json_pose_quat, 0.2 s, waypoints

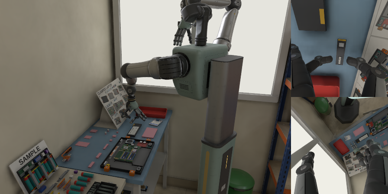R 292 -182 603, 0 0 -100, 0 100 0, 126, tips 0 -75 145, 23 74 147, 0 74 147, -23 74 147. L 585 26 20, -4 -1 -100, 88 48 -4, 31, tips 0 25 129, 23 -100 132, 0 -23 130, -23 -100 131. Base. Camera -659 1139 790, 66 -67 -34, -71 -71 0
{"right": {"position": [0.292, -0.182, 0.603], "rotation": [0.000, 0.001, -1.000, -0.002], "gripper": 0.126, "thumb": [0.000, -0.075, 0.145], "index": [0.023, 0.074, 0.147], "middle": [0.000, 0.074, 0.147], "ring": [-0.023, 0.074, 0.147]}, "left": {"position": [0.585, 0.026, 0.020], "rotation": [0.013, -0.510, -0.860, 0.015], "gripper": 0.031, "thumb": [0.000, 0.025, 0.129], "index": [0.023, -0.100, 0.132], "middle": [0.000, -0.023, 0.130], "ring": [-0.023, -0.100, 0.131]}, "base": [0.000, 0.000, 0.000]}

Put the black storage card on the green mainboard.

{"right": {"position": [0.292, -0.180, 0.603], "rotation": [0.000, 0.001, -1.000, 0.000]}, "left": {"position": [0.585, 0.027, 0.014], "rotation": [0.010, -0.517, -0.856, 0.016], "gripper": 0.030, "index": [0.023, -0.103, 0.129], "ring": [-0.023, -0.103, 0.129]}, "base": [-0.001, 0.000, 0.000]}
